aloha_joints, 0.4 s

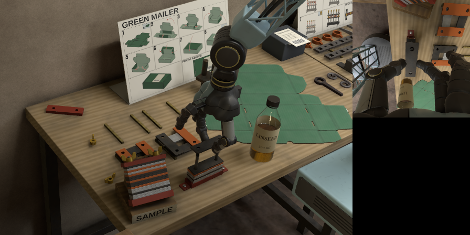R joints -34 14 6 134 -4 30 43, 414 287 130, 4 2 -100, 100 1 4, 23, tips 0 -25 175, 30 95 176, 0 22 178, -30 99 175. Torso joints 511. Base. Camera -395 1070 1030, 62 -51 -60, -58 -81 8
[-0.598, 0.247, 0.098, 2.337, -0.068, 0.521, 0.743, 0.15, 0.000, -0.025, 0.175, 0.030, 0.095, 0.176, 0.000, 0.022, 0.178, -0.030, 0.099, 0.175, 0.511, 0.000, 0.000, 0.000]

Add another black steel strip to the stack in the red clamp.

[-0.615, 0.347, 0.080, 2.359, -0.095, 0.399, 0.770, 0.05, 0.000, 0.003, 0.163, 0.030, 0.094, 0.176, 0.000, -0.020, 0.155, -0.030, 0.099, 0.175, 0.511, 0.000, 0.000, 0.000]
